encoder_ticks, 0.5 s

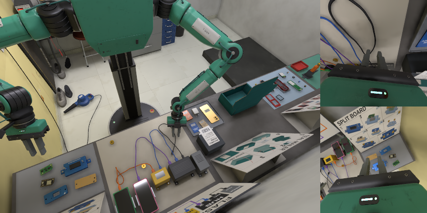R joints 81 81 -88 125 59 -69 62, 533 -425 1205, 48 -10 -87, -22 -98 -1, 23. L joints 66 38 -124 102 16 -44 92, 504 174 864, 44 -15 -88, 32 95 0, 22. Torso joints 875. Base. Camera 892 -94 1816, -53 22 -82, 35 94 2
2968,2975,1044,3469,2717,1262,2757,23,2803,2476,633,3210,2225,1542,3090,22,875,0,0,2048

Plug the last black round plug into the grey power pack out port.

2968,2974,1043,3469,2716,1262,2757,23,2772,2452,635,3151,2198,1571,3109,22,876,0,0,2048
